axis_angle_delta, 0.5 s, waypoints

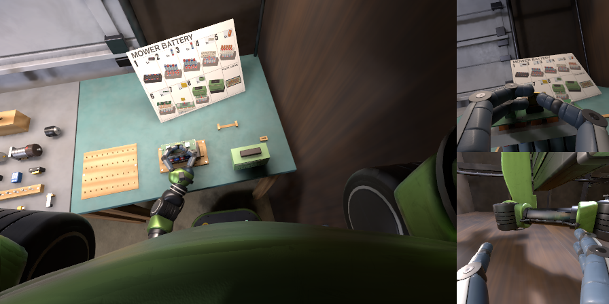R -2 -227 1158, -13 -2 99, -99 3 -13, 126, tips 0 -75 146, 12 74 147, -12 74 147. L 409 142 985, 95 4 31, 12 -96 -26, 7, tips 0 14 130, 12 -7 130, -12 -13 131. Base. Head -7 68. Camera 85 -7 1677, 37 -4 -93, -12 -99 0

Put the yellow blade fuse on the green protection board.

right position: 0.0 0.0 0.0; thumb: 0.0 0.0 0.0; index: 0.0 0.0 0.0; middle: 0.0 0.0 0.0
left position: 0.0 0.0 -0.1; rotation: -0.72 0.45 0.53 0.1; gripper: 2.9; thumb: 0.0 0.9 0.0; index: 0.0 -1.6 0.0; middle: 0.0 -1.4 -0.1
base: 0.0 0.0 0.0
head: -0.1 -0.1
